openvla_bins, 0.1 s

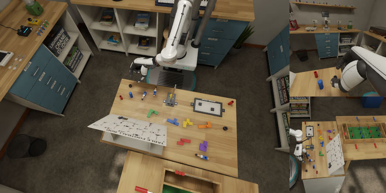R -67 -130 935, -36 67 65, -73 -63 24, 22, tips 21 36 176, 22 97 178, 9 62 106, -14 57 94, -30 56 85. Base. Camera 958, -6 -40 -91

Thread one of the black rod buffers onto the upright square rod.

126 126 134 129 132 130 43 128 128 128 128 128 128 128 128 128 128 128 128 128 128 128 128 128 128
